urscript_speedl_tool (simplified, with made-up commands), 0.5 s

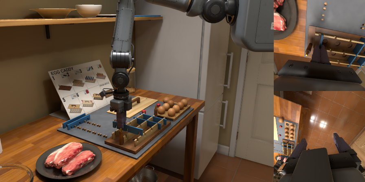R 600 116 1367, 0 100 0, 100 0 -6, 94. L -70 461 966, -1 100 0, 54 1 84, 5. Base. Camera 559, 0 30 95, 100 1 0

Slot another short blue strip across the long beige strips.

right: speedl(in_tool([0.000, 0.000, 0.000, 0.00, 0.00, 0.00]), a=5)
right: rq_move(0)
left: speedl(in_tool([0.009, -0.008, 0.014, 0.00, 0.00, 0.00]), a=5)
left: rq_move(255)
set_base([0.000, 0.000, 0.000])
